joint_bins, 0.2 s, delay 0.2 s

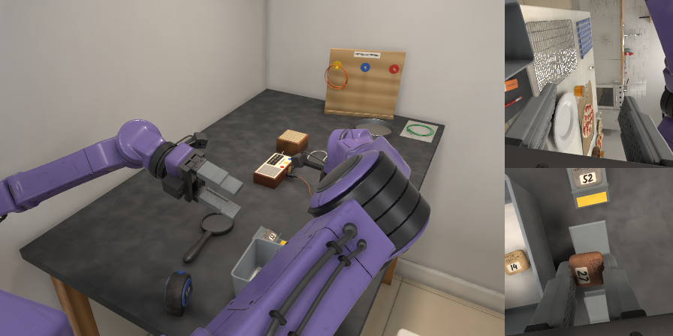R joints 112 26 34 58 128 74 -97, 647 -262 96, 3 24 -97, 99 -13 0, 30. L joints 62 18 122 86 99 63 3, 498 -139 248, -16 -95 -25, -31 -20 93, 64. Torso joints 717. Camera -11 -361 655, 80 29 -53, 34 -94 0

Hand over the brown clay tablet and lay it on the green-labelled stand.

128 128 128 128 128 128 128 0 128 128 128 128 128 128 128 173 128
